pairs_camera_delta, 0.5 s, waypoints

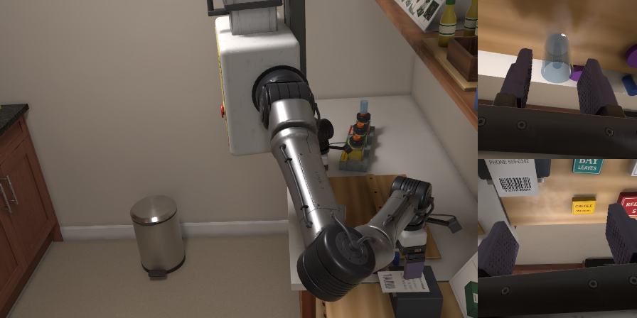R 380 228 1156, 8 87 49, 8 48 -87, 94. L 276 60 1734, 8 87 49, -5 50 -87, 50. Base. Camera 1861, -8 -87 -49

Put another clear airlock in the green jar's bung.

R: position x=+0 y=+0 z=+0 | L: position x=+2 y=+23 z=+13 rotation rx=+0.0 ry=+0.1 rz=+0.0 grip=-5 | base forward=+0 left=+0 turn_left=+0.0
